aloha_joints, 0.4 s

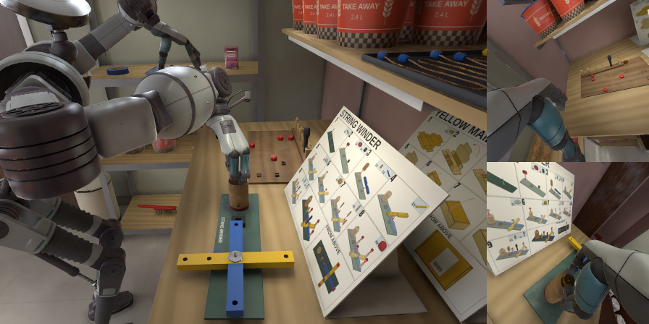R joints -24 98 55 129 69 -115 135, 517 -510 1000, 1 0 -100, -9 -100 0, 10, tips 22 36 134, 27 77 135, 9 56 86. L joints 148 38 -81 134 87 -97 96, 508 15 1203, 0 0 -100, -100 0 0, 119, tips 21 14 152, 30 -130 154, 6 -130 154. Torso joints 398. Camera 270 -1134 1406, 35 81 -47, 91 -41 -2
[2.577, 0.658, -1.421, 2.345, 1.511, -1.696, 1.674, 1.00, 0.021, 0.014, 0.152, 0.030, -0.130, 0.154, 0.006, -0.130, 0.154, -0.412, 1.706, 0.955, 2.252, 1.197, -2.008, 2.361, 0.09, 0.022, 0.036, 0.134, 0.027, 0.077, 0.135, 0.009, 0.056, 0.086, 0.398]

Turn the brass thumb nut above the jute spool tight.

[2.577, 0.658, -1.421, 2.345, 1.511, -1.696, 1.674, 1.00, 0.021, 0.014, 0.152, 0.030, -0.130, 0.154, 0.006, -0.130, 0.154, -0.412, 1.707, 0.956, 2.248, 1.199, -2.008, 2.360, 0.13, 0.016, 0.034, 0.133, 0.033, 0.081, 0.135, 0.009, 0.056, 0.086, 0.398]
